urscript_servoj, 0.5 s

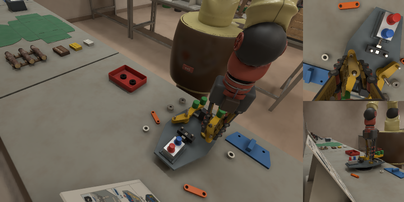R joints -27 22 39 89 0 29 11, 518 246 105, 0 0 -100, 27 -96 0, 25. Torso joints 273. Base. Camera 888 255 504, -60 -39 -70, -61 79 8
servoj([-0.4644, 0.3842, 0.6798, 1.5584, 0.0075, 0.5118, 0.1892])
rq_move(207)
set_torso([0.273])
set_base([0.000, 0.000, 0.0000])

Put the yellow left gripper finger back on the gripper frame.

servoj([-0.4637, 0.4342, 0.6979, 1.5326, 0.0117, 0.4709, 0.1845])
rq_move(230)
